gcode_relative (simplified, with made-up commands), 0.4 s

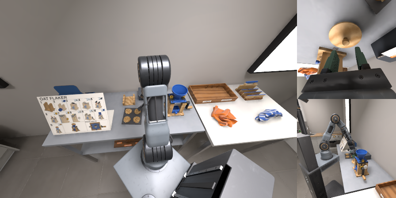R 322 -259 91, 0 -34 -94, 100 1 0, 46. Base. Head -44 49. Camera -4 112 742, 47 -46 -76, -70 -72 0

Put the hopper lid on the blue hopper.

G91 G1 X-0.9 Y-13.0 Z-29.1
